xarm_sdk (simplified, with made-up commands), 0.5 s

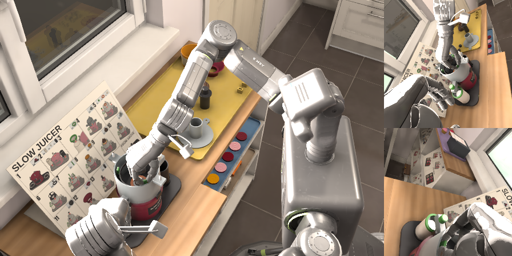R 475 20 1012, 2 2 -100, 82 57 3, 2, tips 15 34 124, 16 57 126, 6 44 67, -10 42 59, -22 41 53. L 461 261 1153, 0 -1 -100, -20 98 -1, 32, tips 15 -23 124, 24 -70 125, 6 -70 125, -10 -40 66, -22 -39 59. Base. Camera 261 667 1957, 8 -67 -74, -99 -13 0
right.set_servo_cartesian([475.2, 20.2, 1011.8, 178.3, -0.1, 124.5])
right.set_gripper_position(14)
right.move_thumb(14.9, 34.0, 124.1)
right.move_index(16.2, 56.9, 125.5)
right.move_middle(6.4, 44.2, 66.5)
right.move_ring(-9.7, 41.6, 59.3)
right.move_little(-21.7, 40.7, 53.5)
left.set_servo_cartesian([460.6, 261.5, 1153.2, -179.7, -0.2, -168.7])
left.set_gripper_position(280)
left.move_thumb(15.0, -23.4, 124.1)
left.move_index(23.9, -69.9, 125.2)
left.move_middle(6.4, -70.0, 124.9)
left.move_ring(-10.0, -40.2, 66.0)
left.move_little(-21.7, -39.4, 59.5)
base.move(0.0, 0.0, 0.0)

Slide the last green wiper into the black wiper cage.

right.set_servo_cartesian([474.4, 20.0, 1011.7, 178.3, -0.1, 124.0])
right.set_gripper_position(52)
right.move_thumb(15.4, 30.9, 124.0)
right.move_index(16.0, 60.6, 125.7)
right.move_middle(6.4, 44.2, 65.5)
right.move_ring(-9.8, 41.6, 58.3)
right.move_little(-21.7, 40.7, 52.5)
left.set_servo_cartesian([460.6, 261.3, 1153.3, -179.7, -0.2, -168.7])
left.set_gripper_position(284)
left.move_thumb(14.8, -23.5, 124.1)
left.move_ring(-10.1, -40.2, 66.2)
left.move_little(-21.0, -39.4, 58.8)
base.move(0.1, 0.0, 0.0)
